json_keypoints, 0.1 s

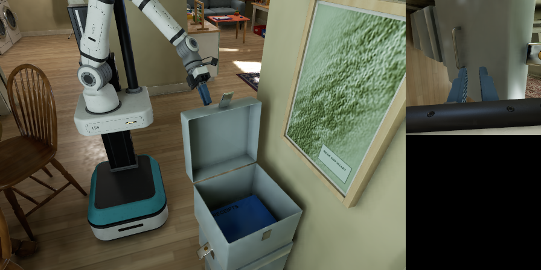R 382 416 943, 66 16 -74, 73 12 67, 17. Camera 1188 163 1385, -78 23 -58, 28 96 0
{"arm": {"points": [303.7, 397.0, 1031.4, 368.8, 413.9, 930.3, 396.1, 418.3, 955.5]}}

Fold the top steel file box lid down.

{"arm": {"points": [303.7, 397.0, 1010.2, 368.9, 414.0, 909.1, 396.1, 418.3, 934.3]}}
